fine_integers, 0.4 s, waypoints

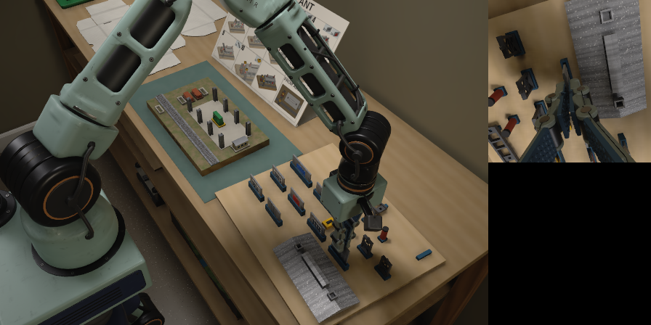R 460 -184 79, 0 0 -100, -100 10 0, 2. Base. Camera 22 -524 871, 37 58 -73, 83 -55 -2
45976,-18444,7900,21067,-23273,2,183,0,0,0

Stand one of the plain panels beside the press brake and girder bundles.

45944,-18438,11196,21057,-23267,-14,49,-3,-2,0
